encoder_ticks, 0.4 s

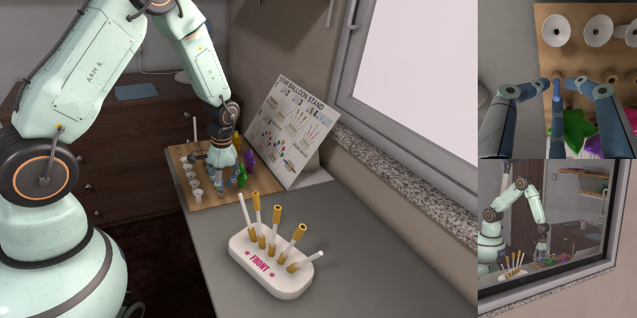R joints 8 29 117 3 24 -40, 406 -57 63, 1 0 -100, 87 49 1, 26, tips 0 -21 147, 18 10 147, -18 11 147. Torso joints 258. Base. Camera -148 -546 652, 66 51 -56, 62 -78 3
2135,2383,3384,2084,2323,1595,26,0,-21,147,18,10,147,-18,11,147,258,0,0,2048

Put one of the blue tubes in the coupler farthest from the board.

2134,2383,3385,2085,2322,1595,14,0,-15,147,13,7,147,-14,8,147,258,0,0,2048
